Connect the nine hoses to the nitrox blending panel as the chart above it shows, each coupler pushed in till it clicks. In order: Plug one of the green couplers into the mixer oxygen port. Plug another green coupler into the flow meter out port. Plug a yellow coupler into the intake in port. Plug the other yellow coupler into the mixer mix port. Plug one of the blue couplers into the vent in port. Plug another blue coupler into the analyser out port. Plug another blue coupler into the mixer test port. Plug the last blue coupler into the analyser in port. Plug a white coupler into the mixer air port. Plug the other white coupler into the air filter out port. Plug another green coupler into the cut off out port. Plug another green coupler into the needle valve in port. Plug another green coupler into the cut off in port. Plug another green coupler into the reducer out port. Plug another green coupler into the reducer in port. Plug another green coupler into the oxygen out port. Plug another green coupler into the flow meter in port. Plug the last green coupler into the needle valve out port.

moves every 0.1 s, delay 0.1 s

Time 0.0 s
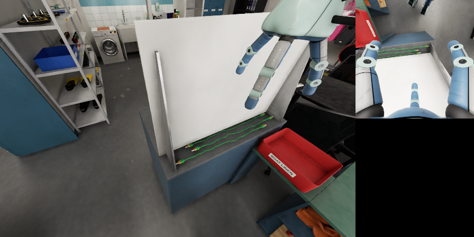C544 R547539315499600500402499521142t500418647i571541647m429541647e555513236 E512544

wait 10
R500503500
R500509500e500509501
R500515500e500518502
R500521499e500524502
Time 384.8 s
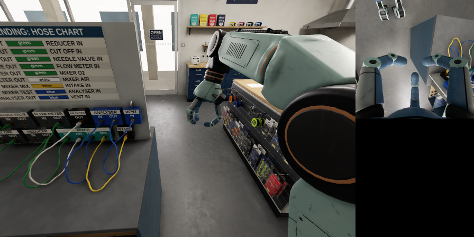C532 R519569351475595482410484542036t500474633i522513633m478513633e546523279 E483532

B525463534
B525463534
B525462534
B526462535
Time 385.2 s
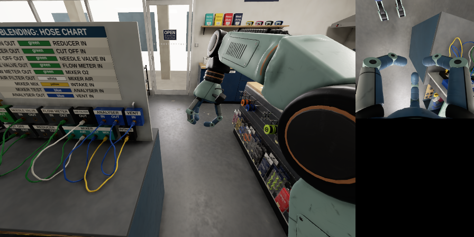C532 R519569351475595482410484542036t500474633i522513633m478513633e545523278 E483532

B526461535
B527460536
B527460537
B527461537
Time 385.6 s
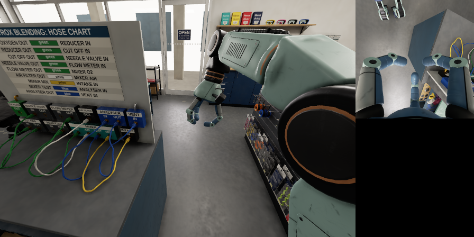C532 R519569351475595482410485542036t500474633i522513633m478513633e545523278 E483532

B527460537
B526460536
B526460536
B527460536
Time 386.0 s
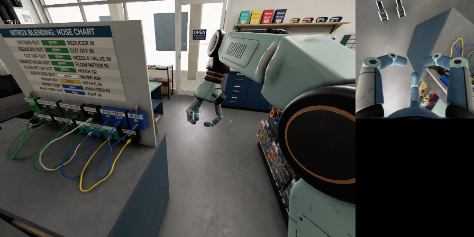C532 R519569351475595481410485542036t500474633i522513633m478513633e546523279 E483532

B527461536
B526462535
B525462534
B524463534
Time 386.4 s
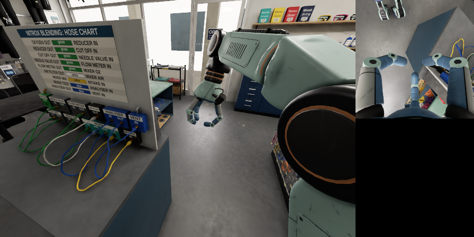C532 R519569351475595481410485542036t500474633i522513633m478513633e546523279 E483532

B524464534
B524465532
B523465531
B523466531
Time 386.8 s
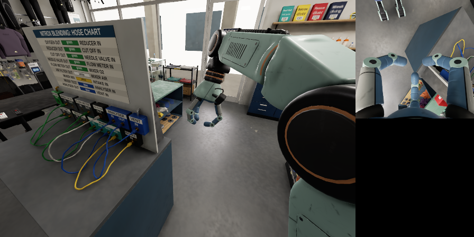C532 R519569351475595482410485542036t500474633i522513633m478513633e546523279 E483532

B522468530
B521469528
B519470527
B518472525
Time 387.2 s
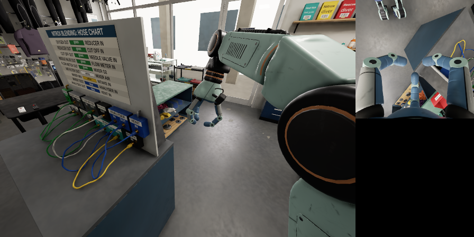C532 R519569351475595481410485542036t500474633i522513633m478513633e546523278 E483532

B518473525
B517475523
B515476521
B514478520
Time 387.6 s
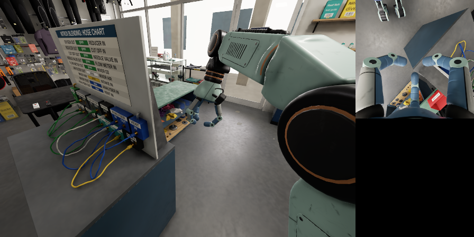C532 R519569351475595481410484542036t500474633i522513633m478513633e545523277 E483532

B513480518
B512482517
B510484514
B509485513
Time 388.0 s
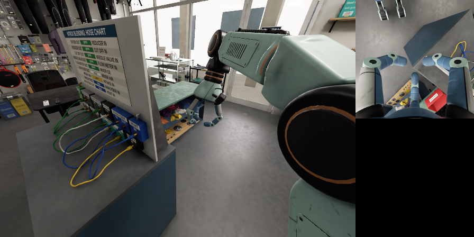C532 R519569351475595481410484542036t500474633i522513633m478513633e545523278 E483532

B508487511
B507490510
B505492508
B504494506
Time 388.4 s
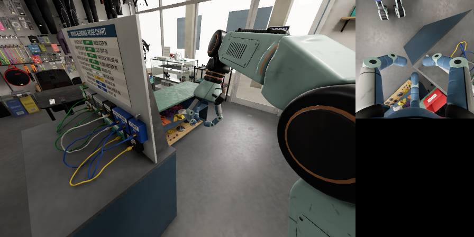C532 R519569351475595481410484542036t500474633i522513633m478513633e545523277 E483532

B503496503
B502498502
B501498501
B501498502
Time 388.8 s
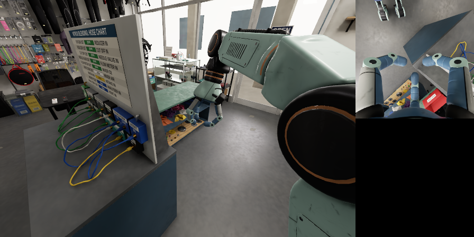C532 R519569351475595481410484542036t500474633i522513633m478513633e545523277 E483532

B502496503
B504494505
B506491508
B507489510
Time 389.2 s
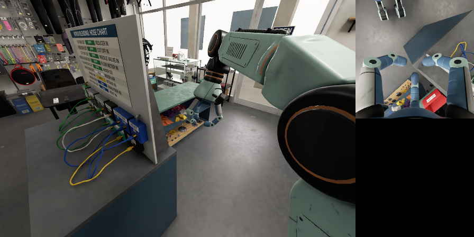C532 R519569351475595482410484542036t500474633i522513633m478513633e545523278 E483532

B508487511
B509486512
B510484514
B512482516
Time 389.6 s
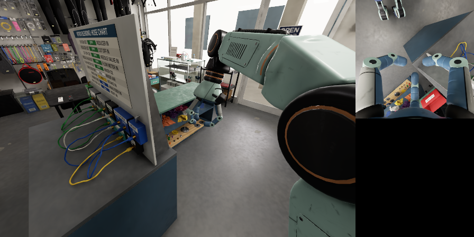C532 R519569351475595481410484542036t500474633i522513633m478513633e545523277 E483532

B514480518
B515478520
B515476522
B516475522
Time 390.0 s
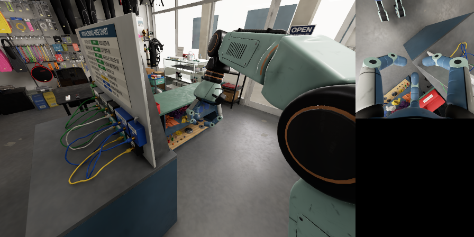C532 R519569351475595482410485542036t500474633i522513633m478513633e545523277 E483532

B518474524
B519472525
B520470527
B521469527
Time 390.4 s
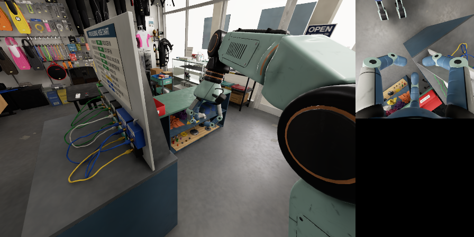C532 R519569351475595482410485542036t500474633i522513633m478513633e545523277 E483532

B522468529
B522468530
B523466531
B524465532
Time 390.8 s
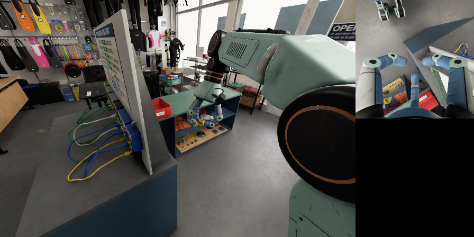C532 R519569351475595481410485542036t500474633i522513633m478513633e546523279 E483532

B525463533
B525462534
B526462534
B526462535
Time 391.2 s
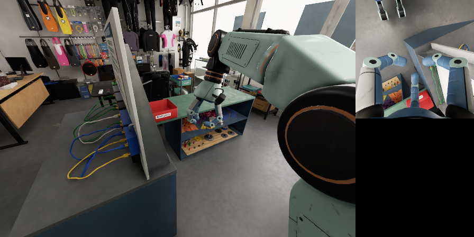C532 R519569351475595481410484542036t500474633i522513633m478513633e546523279 E483532

B527461536
B527461535
B527461535
B527460536
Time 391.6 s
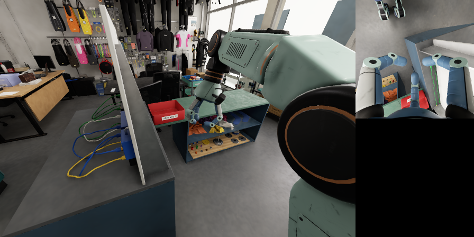C532 R519569351475595482410484542036t500474633i522513633m478513633e546523279 E483532

B527460536
B527460536
B527461536
B527461536
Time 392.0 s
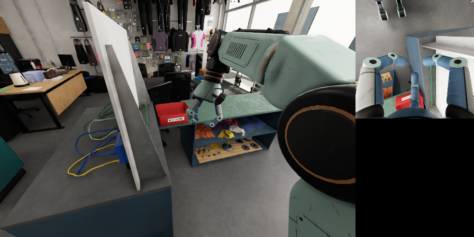C532 R519569351475595481410484542036t500474633i522513633m478513633e546523279 E483532

B527461536
B526461535
B526461534
B526462534
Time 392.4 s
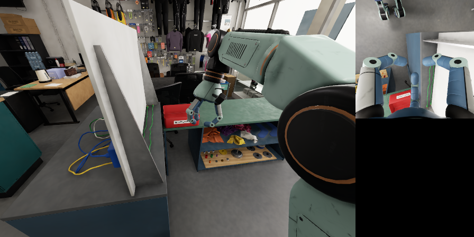C532 R519569351475595482410485542036t500474633i522513633m478513633e546523279 E483532

B525464533
B525464533
B524464533
B523466531
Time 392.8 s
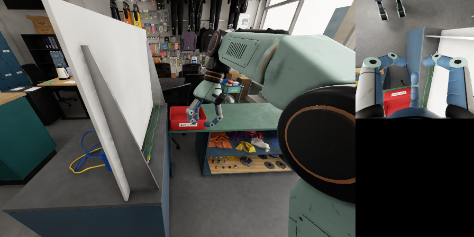C532 R519569351475595482410485542036t500474633i522513633m478513633e545523278 E483532

B523467530
B522468529
B521469528
B520470527
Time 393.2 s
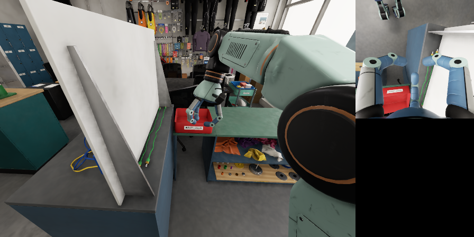C532 R519569351475595481410485542036t500474633i522513633m478513633e545523277 E483532

B518472525
B517473524
B517475522
B516477520
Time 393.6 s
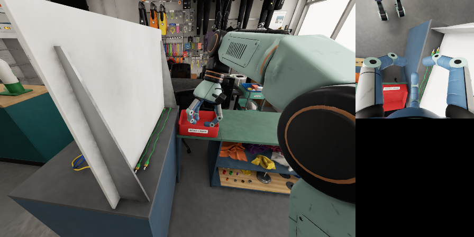C532 R519569351475595481410484542036t500474633i522513633m478513633e546523279 E483532

B514479519
B513481518
B512482517
B510484514
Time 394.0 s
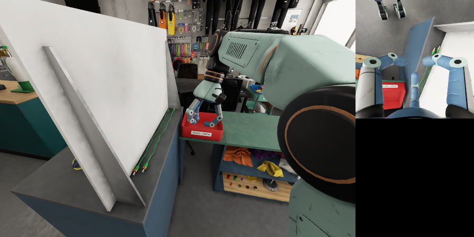C532 R519569351475595481410484542036t500474633i522513633m478513633e545523278 E483532

B509486512
B508488511
B507490509
B505492507
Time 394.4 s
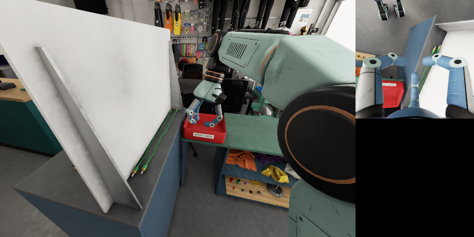C532 R519569351475595481410484542036t500474633i522513633m478513633e545523278 E483532

B504493505
B502496504
B501498502
hold
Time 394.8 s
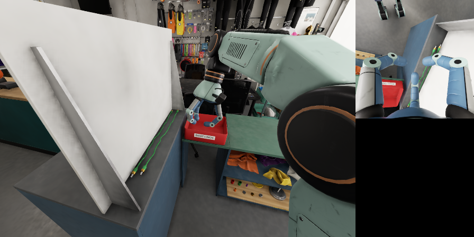C532 R519569351475595481410484542036t500474633i522513633m478513633e545523277 E483532

hold
hold
R494508504500499500500
R486516508499498501500
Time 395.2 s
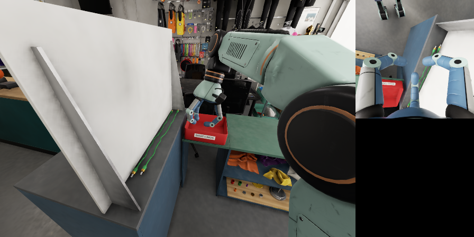C532 R519569351475595482410484541036t500474633i522513633m478513633e545523277 E483532

R479525512498496502500
R474531515498494503500
R470536517498492503500
R467539518497490504500
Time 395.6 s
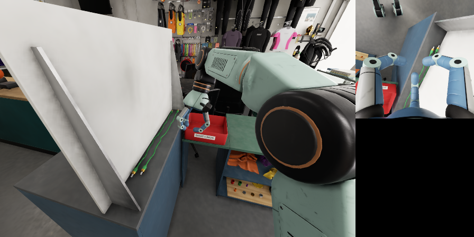C532 R509581356474594477408483535036t500474633i522513633m478513633e543526284 E483532

R466541519497490504500
R466541518497489504500
R466540517496489504500
R466540516496489504500
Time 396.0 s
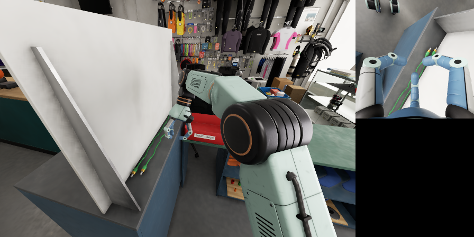C532 R494598364474591467404480521036t500474633i522513633m478513633e536537299 E483532

R466541516496489504500
R465541515496490504500
R465541513496491503500
R466540511497492503500
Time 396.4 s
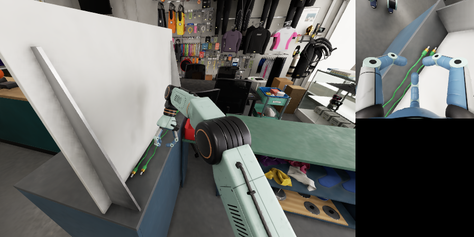C532 R478618371476586456403475505036t500474633i522513633m478513633e524561317 E483532

R469535507498494502500
R475528504499497501500
R481521501499499501500
R488514499
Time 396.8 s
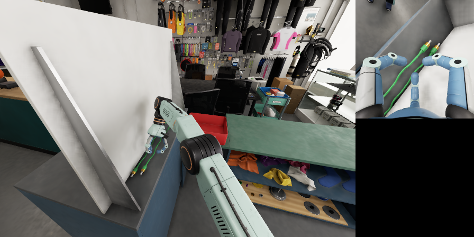C532 R467629373477585453403474500036t500474633i522513633m478513633e517576323 E483532

R494507499
hold
hold
hold
R496503493
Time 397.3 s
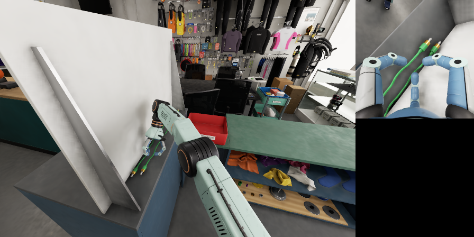C532 R465632372477585452404473500036t500474633i522513633m478513633e516580323 E483532

R493506484
R492509478501501500500
R492512478
R494515483
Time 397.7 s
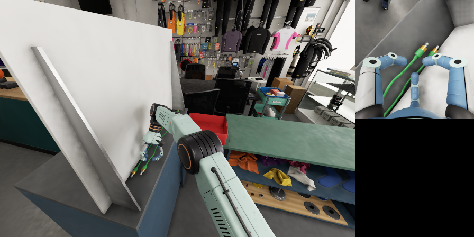C532 R462635365476585453404473501036t500474633i522513633m478513633e516570319 E483532

R496516490500501500500
R498514495
R499510498
R499506499m500499500
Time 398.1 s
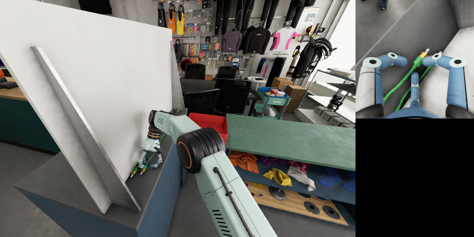C532 R461642361476585453404473502036t500474633i522513633m478513633e515566316 E483532

hold
hold
Rt500503501i497498500m503497500
Rt500505500i495497499m504497500
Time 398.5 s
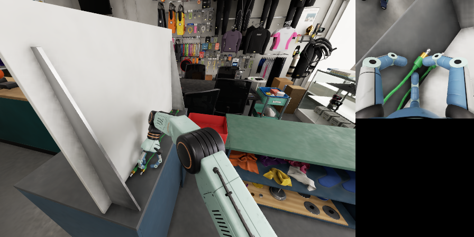C532 R460642361476585454404474502035t500475632i522513633m478513633e515566317 E483532

Rm504497500
Rt500504500i495497500m504497500
Rt500503500i500499500m504498500
Rt500503500m505498500
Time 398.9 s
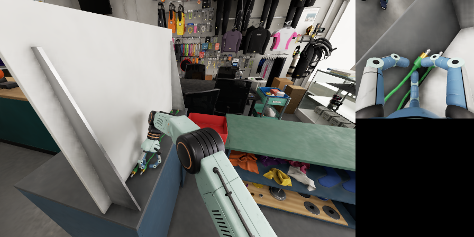C532 R460642361476585453404473502026t500480633i519511633m482510633e515566317 E483532

Rt500503500m505498500
Rt500504500m505497499
Rt500504500i500501500m505497499
Rt500504500m505497499
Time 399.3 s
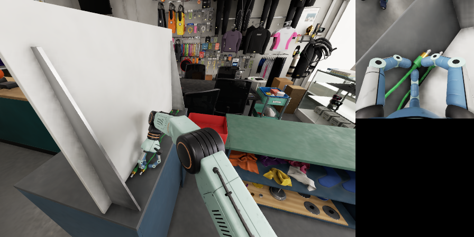C532 R460642361475585453404473502020t500485632i520511632m487507633e515566317 E483532

Rt500504500m505497499
Rt500504500m500500499
Rt500504500i500500501m499501500
Rt500502498i495497498m506497497
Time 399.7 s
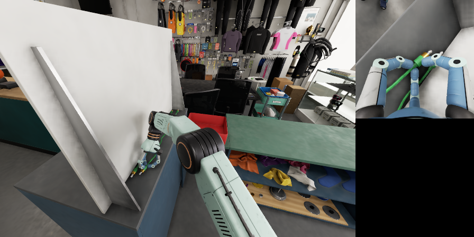C532 R460643361476585453404473502017t500488633i521512632m489506633e515566317 E483532

Rt500502498
hold
hold
R501499500i496498499
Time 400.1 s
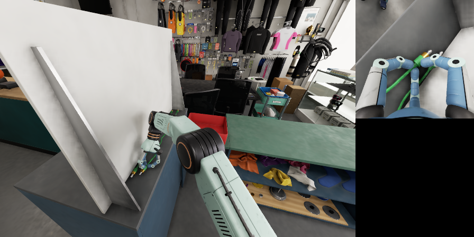C532 R460643361475585453404473502014t500488632i519511631m490506633e515566317 E483532

R502497501
R502495501t500503498
R503493502m506496497
R503491502
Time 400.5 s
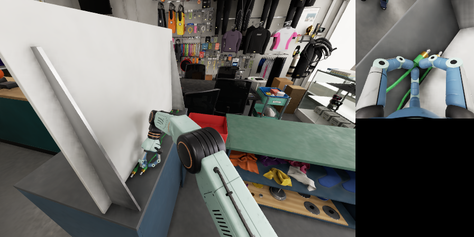C532 R461641361476585453404473502011t500489632i516509630m491506633e516566316 E483532

R504491502i499500500
R504491502t500504498
R504491502i499499500m506496496
hold
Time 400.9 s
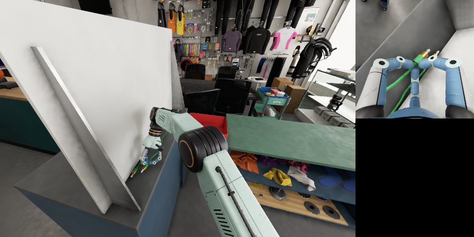C532 R463637362476585453404473502010t500489633i515509630m491506633e517564316 E483532

hold
R500500500
hold
R500498500
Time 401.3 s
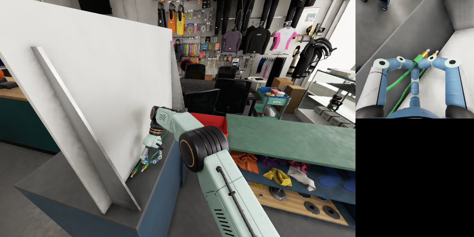C532 R463636362476585453404473502009t500489633i515508630m491506633e517564316 E483532

R501493502
R502487505
R504480507
R505474508
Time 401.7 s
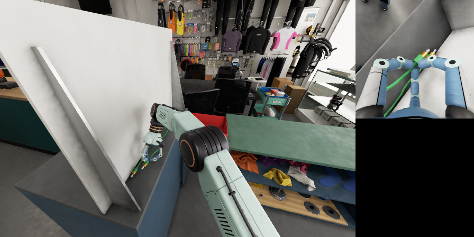C532 R464631364476585453404473502009t500489633i515508630m491506633e517565317 E483532

R505469509
R504467509500500500500i499500500
R504466509502502502500
R505465508503505504500
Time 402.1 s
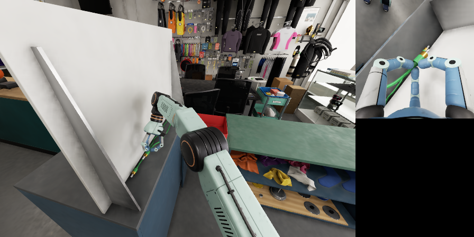C532 R466617368474585455404472503009t500489633i514508630m492506633e519566318 E483532

R506465507503506505500
R506465507503507506500
R505465508502508507500
R505465507502508508500
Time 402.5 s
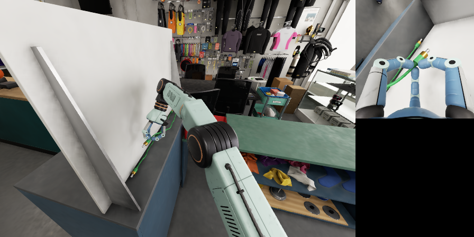C532 R468601372462584462408464511009t500489633i514508630m492506633e523559316 E483532

R505466506501508508500
R505465505501509508500
R505465505501509508500
R505464505500509508500
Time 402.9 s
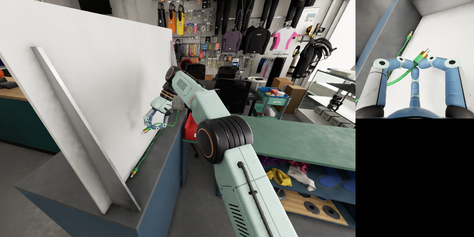C532 R469588374450580468414454521009t500489633i514508630m492506633e528555314 E483532

R505465505499509509500
R505466505499509509500
R505467503499508509500
R505468503498508509500t500504497
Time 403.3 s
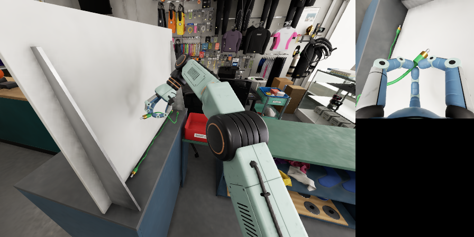C532 R471572377436573475424444532009t500489633i514508630m492506633e532550312 E483532

R506467503498508510500
R506467503498508510500
R505468502497508510500
R505468501497508510500
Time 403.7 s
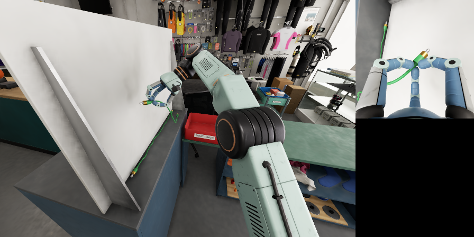C532 R473558378424562481437435543009t500489633i514508630m492506633e537546309 E483532

R506467501497507510500
R506468500496507510500
R506468501496507510500
R506468500496506510500
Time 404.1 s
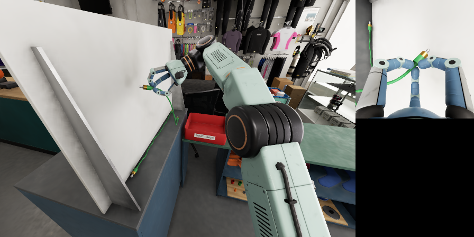C532 R475543379414549487452430553009t500489633i514508630m492506633e541542306 E483532

R507467499496505511500
R507467499496505511500
R508467498496505511500
R508468497495505510500
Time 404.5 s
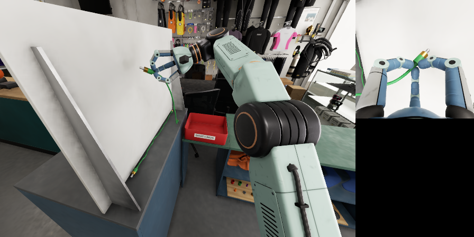C532 R478528378407535492468427560009t500489633i514508630m492506633e544539303 E483532

R508467496495505510500
R509467496495504511500
R510467495495504511500
R511467494496504511500
